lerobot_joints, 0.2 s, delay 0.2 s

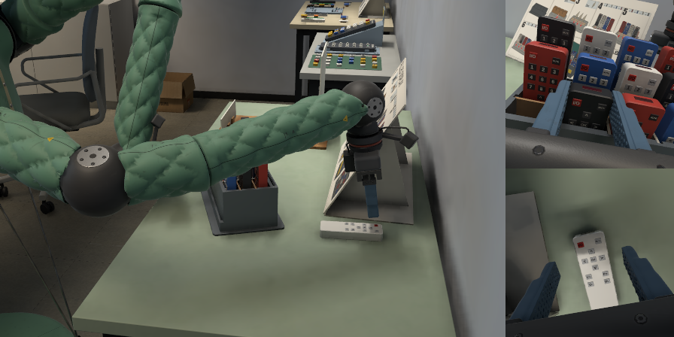R joints 78 24 -68 63 66 -91 -145, 1039 -180 77, 17 0 -99, -1 -100 -1, 68. L joints 120 -10 -140 117 -137 107 -25, 713 -69 121, 95 32 0, 32 -95 0, 42. Torso joints 569. Base. Camera 937 -1290 617, -11 91 -39, 99 12 0
{"right_j1.pos": 77.6, "right_j2.pos": 24.4, "right_j3.pos": -68.1, "right_j4.pos": 63.4, "right_j5.pos": 66.3, "right_j6.pos": -90.9, "right_j7.pos": -144.8, "right_grip.pos": 62, "left_j1.pos": 119.6, "left_j2.pos": -10.1, "left_j3.pos": -140.1, "left_j4.pos": 117.3, "left_j5.pos": -137.4, "left_j6.pos": 107.4, "left_j7.pos": -25.2, "left_grip.pos": 38, "t1.pos": 568.6, "forward.pos": 0.0, "left.pos": 0.0, "turn_left.pos": 0.0}

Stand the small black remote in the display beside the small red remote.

{"right_j1.pos": 77.6, "right_j2.pos": 24.4, "right_j3.pos": -68.1, "right_j4.pos": 63.3, "right_j5.pos": 66.3, "right_j6.pos": -90.9, "right_j7.pos": -144.9, "right_grip.pos": 62, "left_j1.pos": 119.4, "left_j2.pos": -10.4, "left_j3.pos": -140.4, "left_j4.pos": 117.1, "left_j5.pos": -137.5, "left_j6.pos": 107.4, "left_j7.pos": -25.4, "left_grip.pos": 52, "t1.pos": 568.4, "forward.pos": 0.0, "left.pos": 0.0, "turn_left.pos": 0.0}
